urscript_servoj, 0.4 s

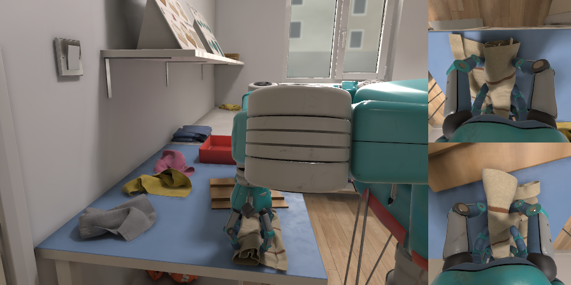R joints 92 31 -80 104 88 -83 -41, 400 -33 27, 0 0 -100, -67 74 0, 54, tips 0 -32 122, 30 0 122, 0 36 123, -33 0 123. L joints 95 41 -86 110 -88 77 130, 402 88 25, -1 1 -100, 74 67 0, 58, tips 0 36 122, 37 0 123, 0 -35 123, -38 0 123. Torso joints 297. Base. Camera 405 646 371, 12 -96 -24, -99 -13 0
servoj([1.6062, 0.5462, -1.3952, 1.8099, 1.5422, -1.4460, -0.7167]) # right
rq_move(146) # right
set_thumb([0.000, -0.032, 0.122]) # right
set_index([0.030, 0.000, 0.122]) # right
set_middle([0.000, 0.036, 0.123]) # right
set_ring([-0.033, 0.000, 0.123]) # right
servoj([1.6540, 0.7227, -1.5045, 1.9264, -1.5434, 1.3413, 2.2654]) # left
rq_move(138) # left
set_thumb([0.000, 0.036, 0.122]) # left
set_index([0.037, 0.000, 0.123]) # left
set_middle([0.000, -0.035, 0.123]) # left
set_ring([-0.038, 0.000, 0.123]) # left
set_torso([0.297])
set_base([0.000, 0.000, 0.0000])

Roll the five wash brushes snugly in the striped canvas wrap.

servoj([1.6221, 0.5538, -1.3783, 1.8073, 1.5639, -1.4618, -0.7232]) # right
rq_move(173) # right
set_thumb([0.000, -0.029, 0.121]) # right
set_index([0.027, 0.000, 0.121]) # right
set_middle([0.000, 0.026, 0.121]) # right
set_ring([-0.026, 0.000, 0.121]) # right
servoj([1.6701, 0.7324, -1.4896, 1.9247, -1.5193, 1.3569, 2.2503]) # left
rq_move(161) # left
set_thumb([0.000, 0.030, 0.122]) # left
set_index([0.029, 0.000, 0.122]) # left
set_middle([0.000, -0.029, 0.122]) # left
set_ring([-0.029, 0.000, 0.122]) # left
set_base([0.000, 0.000, 0.0003])
